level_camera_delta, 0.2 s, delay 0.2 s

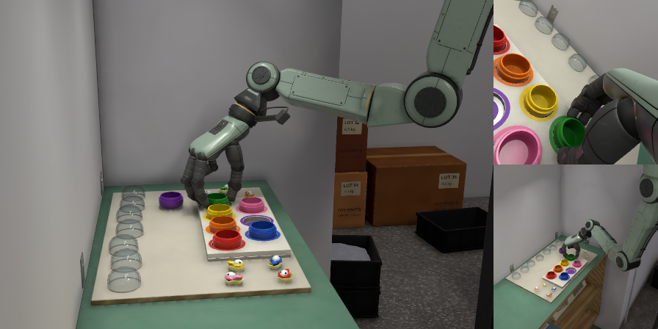R -62 419 1248, 0 100 0, -90 0 -44, 44, tips 20 23 149, 31 86 150, 8 87 150, -14 52 68. Base. Camera 464, 0 27 96, 100 -1 0

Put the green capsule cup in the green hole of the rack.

R500500500500500500510t500494500i500507500m500506500r500500501 B500500500
